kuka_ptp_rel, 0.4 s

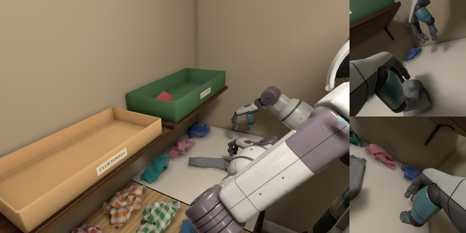R joints -1 15 7 129 16 -82 4, 500 -297 907, 6 1 -100, 100 0 6, 40, tips 21 28 153, 30 88 155, 6 88 155. L joints 47 35 -95 126 -20 -71 80, 421 -84 859, 33 -16 -93, -84 40 -37, 56, tips 21 -20 153, 30 -96 155, 6 -96 155. Torso joints 569. Base. Camera 81 824 1518, 57 -71 -41, -79 -61 -5

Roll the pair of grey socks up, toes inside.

R: PTP_REL {A1 -0.06, A2 0.00, A3 -0.02, A4 -0.19, A5 0.01, A6 0.07, A7 -0.03}
R: GRIP(40.0)
L: PTP_REL {A1 -2.84, A2 1.56, A3 -1.74, A4 0.17, A5 -8.64, A6 1.17, A7 3.43}
L: GRIP(61.9)
L: SET_thumb({thumb_x -0.1, thumb_y 0.3, thumb_z 0.0})
L: SET_index({index_x 0.0, index_y -0.2, index_z 0.0})
L: SET_middle({middle_x 0.0, middle_y -0.4, middle_z 0.0})
